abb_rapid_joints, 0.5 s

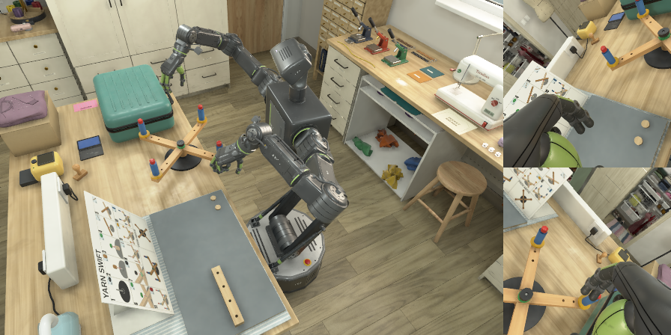R joints 128 69 -94 100 103 -81 11, 455 -314 331, 0 0 -100, 91 41 0, 51, tips 15 14 124, 24 80 125, 7 80 126, -10 40 66, -21 39 59. L joints 129 68 -93 133 98 -76 44, 357 191 277, 2 0 -100, -91 42 -1, 50, tips 15 -14 124, 24 -80 125, 6 -79 125, -10 -40 66, -22 -40 59. Torso joints 455. Base. Camera 533 998 1150, -21 -66 -72, -95 31 0
T_ROB_R: MoveAbsJ [127.5,68.6,-94.0,100.3,103.5,-81.3,10.6], vmax, fine, tool0;
T_ROB_R: g_MoveTo 50.6;
T_ROB_R: Set_thumb [14.7,14.2,124.0];
T_ROB_R: Set_index [23.5,79.7,125.4];
T_ROB_R: Set_middle [6.6,79.7,125.6];
T_ROB_R: Set_ring [-9.8,40.1,65.9];
T_ROB_R: Set_little [-21.2,39.2,59.2];
T_ROB_L: MoveAbsJ [129.2,68.2,-92.8,133.1,98.1,-76.2,43.6], vmax, fine, tool0;
T_ROB_L: g_MoveTo 50.3;
T_ROB_L: Set_thumb [14.6,-14.1,124.2];
T_ROB_L: Set_index [24.1,-79.6,125.4];
T_ROB_L: Set_middle [6.0,-79.0,125.0];
T_ROB_L: Set_ring [-9.7,-40.3,66.0];
T_ROB_L: Set_little [-21.7,-39.6,59.4];
Set_torso [454.5];
Set_base [0.0,0.0,0.0];

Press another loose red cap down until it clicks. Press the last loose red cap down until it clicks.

Stop;
